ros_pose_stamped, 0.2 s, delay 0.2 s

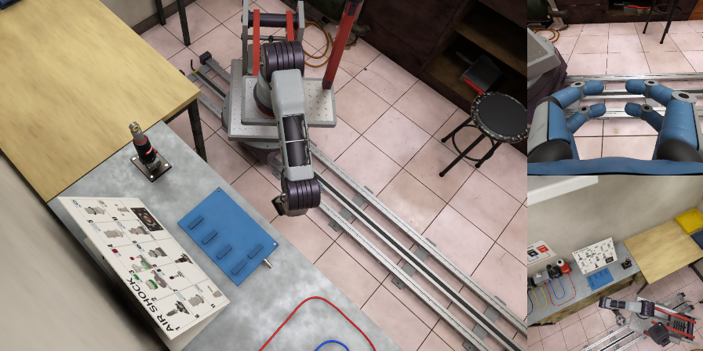R 453 204 328, -63 62 -47, 70 71 0, 26, tips 18 -21 130, 18 21 131, -18 21 131, -18 -21 130. Base. Camera 1178 -112 1907, -43 5 -90, 0 100 6
pose: {position: {x: 0.4534, y: 0.2045, z: 0.3278}, orientation: {x: -0.326, y: -0.794, z: -0.195, w: 0.475}}
gripper: {position: 0.0263}
thumb: {thumb_x: 0.0184, thumb_y: -0.0213, thumb_z: 0.1305}
index: {index_x: 0.0184, index_y: 0.0210, index_z: 0.1308}
middle: {middle_x: -0.0184, middle_y: 0.0210, middle_z: 0.1305}
ring: {ring_x: -0.0184, ring_y: -0.0211, ring_z: 0.1304}
base: {forward: 0.0000, left: 0.0000, turn_left: 0.000}

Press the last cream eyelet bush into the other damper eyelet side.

pose: {position: {x: 0.4533, y: 0.2045, z: 0.2913}, orientation: {x: -0.326, y: -0.794, z: -0.195, w: 0.474}}
thumb: {thumb_x: 0.0184, thumb_y: -0.0207, thumb_z: 0.1304}
index: {index_x: 0.0184, index_y: 0.0205, index_z: 0.1307}
middle: {middle_x: -0.0184, middle_y: 0.0205, middle_z: 0.1304}
ring: {ring_x: -0.0184, ring_y: -0.0207, ring_z: 0.1306}
base: {forward: 0.0001, left: 0.0001, turn_left: 0.000}
